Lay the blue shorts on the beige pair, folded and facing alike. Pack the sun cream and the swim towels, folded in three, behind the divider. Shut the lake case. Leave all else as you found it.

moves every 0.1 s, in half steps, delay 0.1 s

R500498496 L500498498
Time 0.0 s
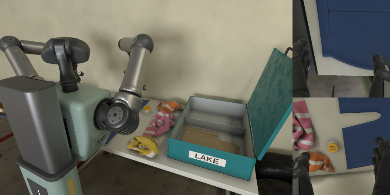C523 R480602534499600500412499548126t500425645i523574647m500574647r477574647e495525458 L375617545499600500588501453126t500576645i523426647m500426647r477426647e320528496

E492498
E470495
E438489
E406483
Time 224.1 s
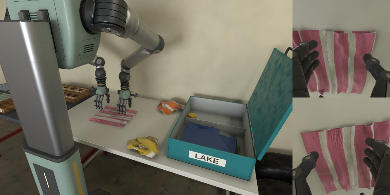C523 R464642530499600497458497409094t500443645i523555647m500555647r477555647e511528493 L418642550499600497543503590093t500556646i523445647m500445647r477445647e356534550

hold
hold
R499500496500520500500t500504500i500500499m500499500 L499498496500498500500t500497500i500502500m500501500r500500499
R501500494500540500500t500507500i500496500m500496500r500497500 L497500492t500494500i500505500m500505500r500504500
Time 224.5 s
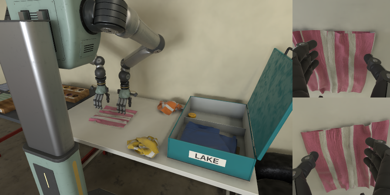C523 R464641530499600497458496409095t500443645i523556647m500555647r477556647e511528493 L418641550499600497543503590095t500557645i523444647m500445647r477444647e356533550

R500502493499552498500t500510500i500493500m500492500r500493500 L496502491500498500500t500490500i500508500m500508500r500507500
R500502493501560497500t500510500i500490500m500490500r500490500 L498502489500498500500t500490500i500510500m500510500r500510500
R500502493501564497500i500489500m500489500r500490500e501516490 L498502489500498500500i500511500m500511500r500511500
R500504493499570498500t500505500i500489500m500489500r500490500 L497504488500498500500t500495500i500512500m500512500r500512500
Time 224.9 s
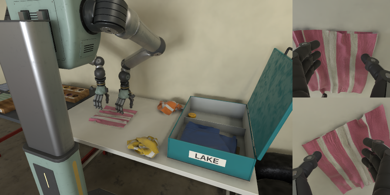C523 R464642529498600497427497431080t500451645i523549647m500548647r477550647e512531490 L418642549499600497541504591080t500549645i523452647m500452647r477450647e355534550

R498504494499576498500t500504500i500488500m500489500r500489500 L497504488500496500500t500495500i500512500m500512500r500512500
R499504491498582497500t500505500i500488500m500488500r500489500 L495504489t500494499i500512500m500512500r500512500
R499504491498586497500t500507500i500488500m500488500r500489500 L495504489500496500500t500493499i500512500m500512500r500512500
R499504491499586498500t500508500i500488500m500488500r500489500 L496504486t500492500i500512500m500512500r500512500
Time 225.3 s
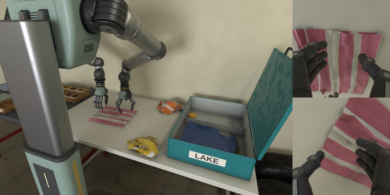C523 R464643528499600497402498482062t500456645i523536647m500535647r477537647e513536487 L417643547499600497539504592061t500544645i523465647m500465647r477464647e355535549

R499504491501588497500t500510500i500488500m500488500r500488500 L497502488501496502500t500490500i500512500m500512500r500512500
R497504492501590497500t500511500i500489500m500494500r500488500e497522485 L497504488t500489500i500505500m500506500r500511500
R499504491498590497500t500512500i500495500m500494500r500493500 L496504486500498500500t500488500i500505500m500506500r500505500
R499502491498588497500t500513500i500496500m500496500r500494500 L496504486500496500500t500488500i500504500r500504500
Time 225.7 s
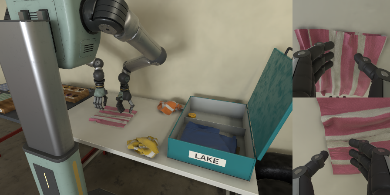C523 R463644526498600497412500547039t500466645i523522647m500522647r477524647e513542482 L417644544498600497537504593038t500534645i523478647m500478647r477478647e354536548

R497504492499584498500t500504499m500498499r500498499 L495504489t500494500i500501500m500501500r500501500
R499504491501584497500t500504499i500496499m500496499r500495499 L497504488500498500500t500497499i500504499m500504499r500504499
R500504493501578497500t500502500i500499500m500499500r500499500 L497502488500496500500t500499500i500501500m500501500r500501500
R500504493499574498500t500505500r500499500 L497502488t500495500
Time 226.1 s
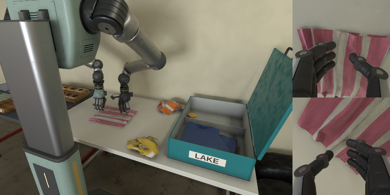C523 R463645525498600497460502591026t500475645i523518647m500519646r477519647e512548478 L416645542498600497535504594026t500525645i523481647m500481647r477481647e354537548

R500504493499570498500t500505500 L496502491502498499500t500496500i500501500m500501500r500501500
R498502494499562498500t500504499i500498499m500498499r500498499e496512493 L496502491502498499500t500492498i500504499m500504499r500504499
R498500494499552498500t500502500i500501500m500499500r500501500 L497502492500498500500t500498500i500501500m500499500r500499500
R498500494499544498500i500501500r500501500 L497502492i500499500m500499500r500499500
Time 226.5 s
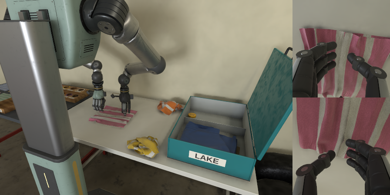C523 R463646524498600497511503599021t500479645i523517647m500518647r477517647e511552475 L415646540499600497533503594019t500521645i523483646m500483647r477483646e352538547

R499500496499528498500i500501500m500501500r500501500 L498500494500498500500
R499500498 Lm500499500
hold
hold
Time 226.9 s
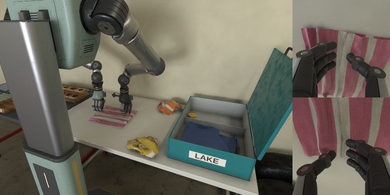C523 R463646523498600496532504595020t500480645i523518646m500518646r477518646e510553474 L415646539498600497532503595020t500520645i523482646m500482647r477483646e352538547

R501504497504500499500 L499506498
R499512496506500498500 L501514497502500499500
R498520494508500497500 L501518497505500497500
R497522495509500496500 L501522497506500498500
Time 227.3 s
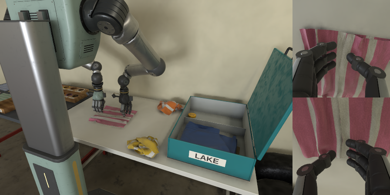C523 R463648523499600499532502595021t500480645i523518646m500518646r477518646e511554473 L415648539499600497532503595020t500520645i523482646m500482647r477482646e352539547

R497522495508500497500 L499522498504500499500e508506497
R499522496 L499520498503500498500
R501518497502500499500 L500518500
R499512498 L499514498
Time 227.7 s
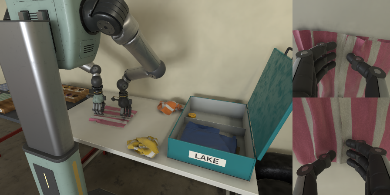C523 R463653522501600503532497595021t500480645i523518646m500518646r477518646e511556470 L415653539500600501532499595020t500520645i523482646m500482647r477482646e353541546

R499506498 L499506498
hold
hold
R500500500t500496500i500505500m500504500r500505500 L500502500t500504500i500495500m500496500r500496500
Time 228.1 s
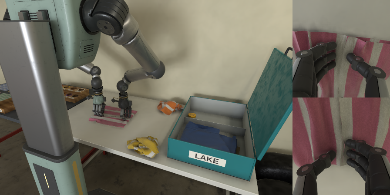C523 R462655522501600504532496595020t500480645i523518646m500518646r477518646e510557470 L415655539500600501532499595020t500520645i523482646m500482646r477482646e353542545

R502500503t500491500i500510500m500507500r500509500 L501502504t500509500i500491500m500492500r500492500
R502500506t500486500i500514500m500510500r500514500 L501500504t500514500i500486500m500487500r500488500
R501500504t500482500i500517500m500512500r500517500 L502500503t500518500i500482500m500483500r500484500
R502500503t500479499m500512500r500519499 L502500503t500520500i500480500m500480500r500481500
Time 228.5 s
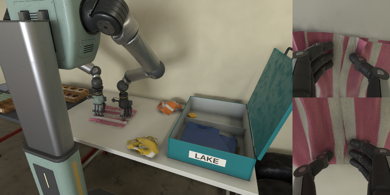C523 R463655524501600504532496595035t500473645i523528646m500526646r477527646e510556470 L415655540500600501532499595036t500528645i523473646m500474646r477475646e353542545

R502500503t500477498i500510500m500512500r500520499 L501500502t500521499i500479499m500479499r500479499
R501500502t500477498i500508500m500512500r500513500 L499500503t500512500i500480499m500479499r500479499
R499498503t500479498i500510501m500511501r500506501 L501500504i500482498m500481498r500481498
R501498504t500484498i500509500m500510500r500500501 L502500503r500487498
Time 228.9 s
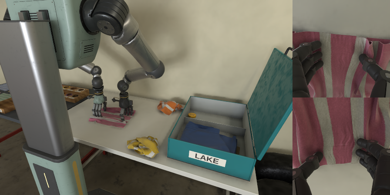C523 R463655525501600504532496595071t500450643i523540646m500539646r477547646e509556471 L415655541500600501532499595079t500547644i523450645m500450646r477452646e354542545

R502498506t500491499i500507500r500498501 L502500503i500495500m500497500r500494500
R502498503t500497500i500502500m500502500 L502498503t500496501i500505502m500505502r500504502
R502498503t500509502i500498500m500498500 L503498505t500491500i500511502m500511502r500511502
R502498503t500516503i500495500m500495500r500497500 L503498505t500486500i500514502m500513502r500514502
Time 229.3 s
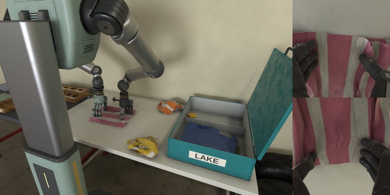C523 R464655526501600504532496595088t500440642i523547647m500546647r477546647e509556472 L416655543500600501532499595082t500546645i523445645m500445646r477445646e354541545

R503500505t500520502i500493500m500493500r500495500 L501500504t500488499r500511501
R502500503t500518501i500493500m500494500r500495500 L501500504
R502500503t500512500 L502502506i500504500
R502500506i500496500m500495500r500496500 L502502506t500492498i500509499m500509499r500509499
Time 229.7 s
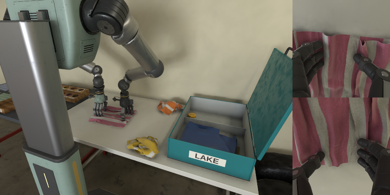C523 R464655527501600504532496595064t500458645i523540647m500540647r477542647e509556472 L417655544500600501532499595061t500534644i523455647m500455647r477456647e355541546

R502500506t500504500i500496500m500495500r500495500 L500502507t500495499m500508499r500507499
R503500505i500496500 L500500507t500498500i500506500
R502500503m500497500r500497500 L502500506t500499501i500504501m500504500r500504500
Ri500497500r500497500 Lt500500501
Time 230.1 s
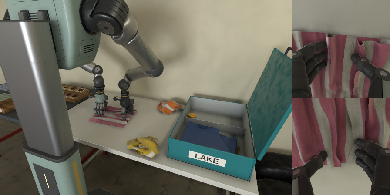C523 R465655529501600504532496595055t500462645i523536647m500535647r477537647e508555473 L417655545500600501532499595049t500529644i523463646m500463646r477463646e356541546

Rm500498500 Lt500501501
Lm500502500
Li500502500
Rm500499500
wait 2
R499486498t500502500i500499500m500499500r500499500 L499486498t500499500i500502500r500501500
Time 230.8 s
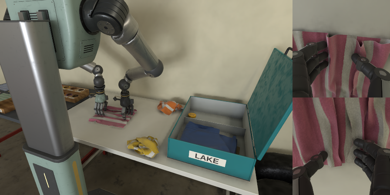C523 R465655529501600504532496595053t500463645i523533647m500533647r477535647e508555473 L417655545500600501532499595047t500530645i523464646m500465646r477466646e356541546

R499474498t500506499i500497499m500497499r500496499 L499474498500500500500t500495499i500504500m500503500r500503500
R498472497500500500500t500511498i500494499m500494499r500494499 L498472497497500502500t500490498i500506500m500505500r500506500
R496478491498500501500t500513498i500492499m500492499r500492499 L496480491494500502500t500488497i500507499m500507499r500507499
R494488487t500499501i500500501m500500501r500500501 L496488486496500501500t500489497i500507499m500507499r500507499
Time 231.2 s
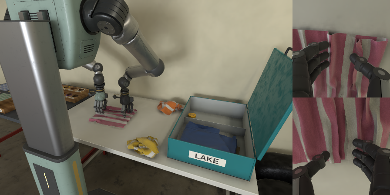C523 R464650529501600503532496595042t500469644i523530646m500529646r477531646e509554473 L417650545499600499532501595038t500525644i523469646m500468646r477469646e355539547

R489496483t500499502i500499501m500499501r500498501 L495494482t500502502i500501501m500501501r500501501
R488500482t500499501r500500501e498498501 L495498482t500502503i500502501m500502501r500502501
R489500483t500506499i500497499m500496499r500496499 L495500482t500501503i500505501m500505501r500505501
R492502488t500501500i500499500m500498500r500498500 L496502486m500509500r500505500
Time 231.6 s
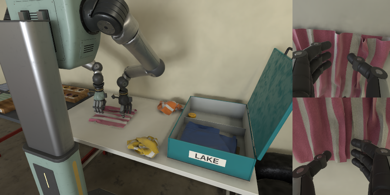C523 R462650525501600503532497595039t500471645i523528647m500527647r477529647e510554472 L416649542499600498532502595032t500522644i523473647m500472647r477473647e354539547

R496504491t500502500i500499500 L496504491i500505500m500505500r500505500
R499502496t500505499i500497500m500497500r500496500 L498504497t500499500i500506500m500505500r500505500
R499500498t500499500i500499500m500501500r500499500 Lt500499500i500501500m500501500r500501500
R499500498m500501500 Lt500494498i500503499m500503499r500502499
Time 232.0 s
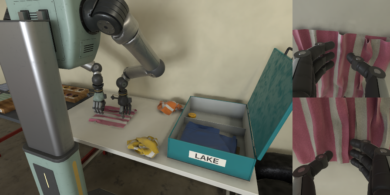C523 R462650524501600503532497595032t500475644i523526646m500525647r477526647e510555472 L415650540499600498531502595023t500520645i523479647m500480647r477479647e353540546

Rt500497501 Lt500499500i500502500m500502500r500502500
R501504497 L499504498t500501500
R501512497 L499512498
R499516498 L501516497r500501500
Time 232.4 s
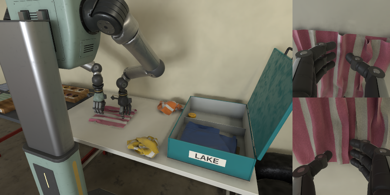C523 R462651524501600503532497595036t500472645i523526646m500526647r477526647e510555472 L415651540499600498531503595019t500519645i523481647m500481647r477481646e353540546

R499518498 L502518499t500501500
R499516498 L502516499
R499512498 L501512497
R499506498 L499506498
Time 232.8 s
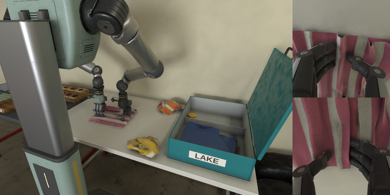C523 R461655524501600503532497595036t500472645i523526646m500526647r477526647e508556471 L416655541499600498532502595020t500519644i523482647m500482647r477481647e355542545

R501506497500500500500 L498506497
hold
Lt500501501
Rt500501501i500499500m500498500r500498500 Lt500500501i500502500m500502500r500501500
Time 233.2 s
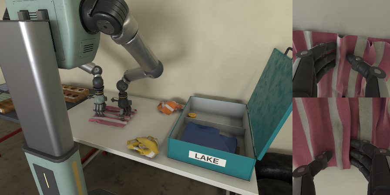C523 R461655524500600502532498595036t500473644i523526646m500526647r477526647e508556472 L416655541499600498532502595020t500519644i523482647m500482647r477482646e355542545

Rt500504500i500495500m500495500r500495500 Lt500497501i500505500m500505500r500505500
Lt500496500
R500504500502500499500t500504500i500495500m500495500r500495500 Li500505500m500505500r500505500
Rt500504500i500495500m500495500r500495500 Lt500496500i500505500m500505500r500505500
Ri500495500m500495500r500495500 Li500504500m500505500r500505500
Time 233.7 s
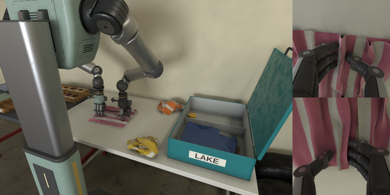C523 R461655524500600502532498595028t500475644i523521646m500521647r477522646e508556472 L416655541499600498532502595012t500516644i523487646m500486647r477486646e355542545

Rt500504501i500495500m500495500r500495500 Lt500497501i500504500m500505500r500505500
R501504497i500495500m500495500r500495500 Lt500497501i500504500m500505500r500505500
Rt500503501i500495500m500495500r500495500 Lt500497500i500504500m500505500r500505500
Rt500504500i500495500m500495500r500495500 Lt500496500i500504500m500505500r500505500
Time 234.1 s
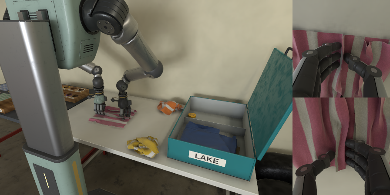C523 R461655524501600502532498595019t500479645i523516646m500516647r477516646e508556472 L416655541499600498532502595002t500512644i523492646m500492646r477492646e355542545

Rt500504500i500495500m500495500r500495500 Li500504500m500505500r500505500
Rt500504500i500495500m500495500r500495500 Lt500501500i500504500m500501500r500505500
Rt500504500i500495500m500495500r500495500 Lt500501500i500504500r500505500
Rt500504501i500495500m500495500r500495500 Lt500498499i500500499m500503499r500501499
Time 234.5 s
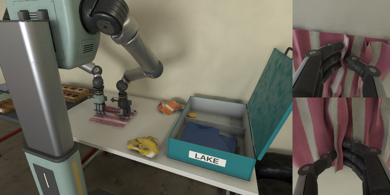C523 R461655524501600502532498595009t500483644i523510647m500510647r477510646e508556472 L416655541499600498532502595000t500512645i523496646m500494647r477497647e355542545

Ri500495500m500495500r500495500 Lt500493498i500501499m500505498r500502498
Rt500504501i500495500m500495500r500496500 Lt500488495i500503498m500507497r500504497
Rt500504500i500495500m500494500r500495500 Lt500487495i500504498m500508497r500505498
Rt500499500i500495500m500494499r500495500
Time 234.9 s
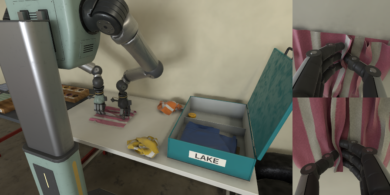C523 R461655524501600503532497595002t500487645i523505647m500506647r477505646e508556472 L416655541499600498532502595000t500511644i523498645m500494647r477499645e355542545

Rt500505498i500497499m500495498r500498499
Rt500511496i500495498m500493497r500496498 Lr500502499
Rt500516494i500494497m500491496r500495497
Ri500495497
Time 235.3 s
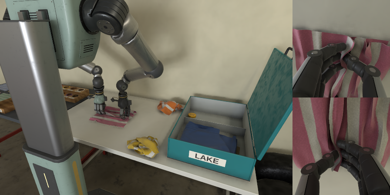C523 R461655524501600503532497595000t500488645i523500646m500506647r477500645e508556472 L416655541499600498532502595000t500511644i523500644m500493647r477502645e355542545

Rt500514494
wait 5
L496504498
R503504498
L496502498
R502502499
hold
hold
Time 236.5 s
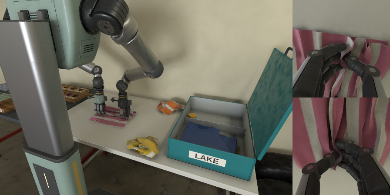C523 R461655524501600503532497595000t500489645i523499645m500506648r477497644e508556472 L416655541499600498532502595000t500510645i523501644m500493647r477502645e355542545

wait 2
R502480499 L497480499
R504458502498500501500 L498458501502500499500
R506436506 L501436504504502499500m500510496
R506426506497502499500e517464527 L502426503t500489495i500501500
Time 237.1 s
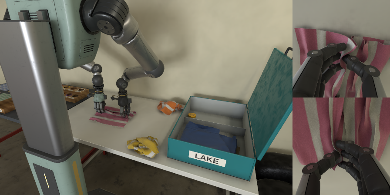C523 R461650525500600502532498595000t500489645i523499645m500507648r477497644e509555472 L416650541500600498532502595000t500510644i523501644m500493647r477502645e353540546

R510420508502500499500e526446536 L508420505506498498500
R515418512505498497500e535436532 L510420505509498496500
R519420511509496496500e539432530 L516420506512496497500
R522420512512496497500e540426524 L519420504512496497500e517454522
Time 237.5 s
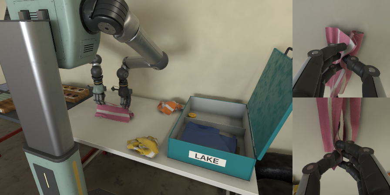C523 R463633527501600504532496595000t500489645i523499645m500507648r477497644e516545478 L417633542501600503532496595000t500510644i523501644m500493647r477501645e350532550

R525420512512496497500e538422521 L520420506512496497500e527434527
R523418514512494497500e533418521 L520418506512496497500e532420527
R525422512511494495500e530416516 L521420503512496497500e540418524
R529422512513494494500e531412511 L525422502512494497500e548414519
